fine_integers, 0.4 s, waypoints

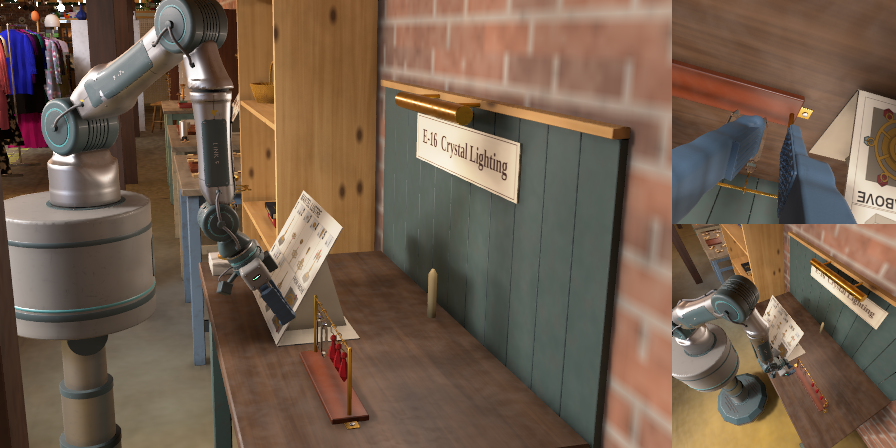R 351 -383 110, 52 -12 -84, 25 97 2, 20. Base. Camera -264 -1781 681, 45 86 -24, 89 -46 0
35145,-38296,10951,3309,25551,-694,1964,0,0,0

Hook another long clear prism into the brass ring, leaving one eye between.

34262,-43204,9027,4464,25567,-1173,1963,10,37,1
